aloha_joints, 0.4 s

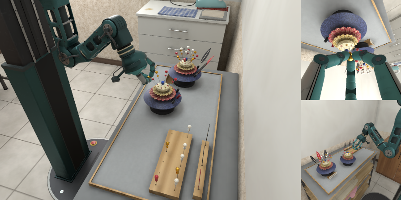R joints 7 -4 135 -5 -101 -109, 402 29 193, 29 51 -81, -39 84 39, 7, tips 0 -12 152, 10 6 151, -10 6 152. Torso joints 792. Base. Camera 638 -674 675, -24 74 -63, 95 30 -1
[0.131, -0.078, 2.359, -0.084, -1.770, -1.907, 0.05, 0.000, -0.012, 0.152, 0.010, 0.006, 0.151, -0.010, 0.006, 0.152, 0.792, 0.000, 0.000, 0.000]

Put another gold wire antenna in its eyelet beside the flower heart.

[0.047, -0.134, 2.369, -0.190, -1.672, -1.815, 0.00, 0.000, -0.003, 0.147, -0.002, -0.001, 0.144, 0.002, -0.001, 0.145, 0.792, 0.000, 0.000, 0.000]
